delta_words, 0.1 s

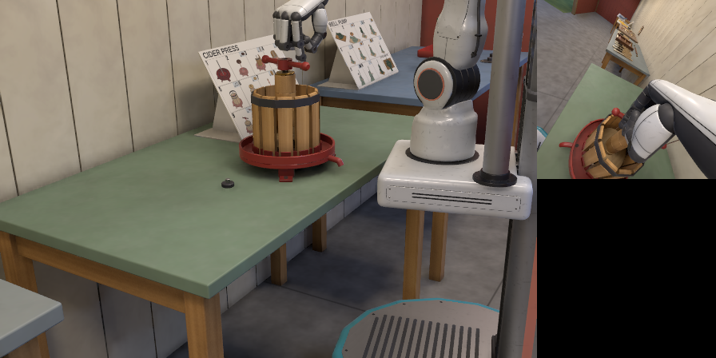R 74 266 1575, -7 99 -11, -75 -13 -66, 0, tips 30 63 114, 25 64 175, 9 62 106, -14 57 94, -32 55 85. Base. Camera 1302, -1 34 94, 100 3 0

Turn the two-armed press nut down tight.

R left 36 down 1 near 20 tipnear 1t500500500i499502501m500500500r500500500l500500500 B500500500
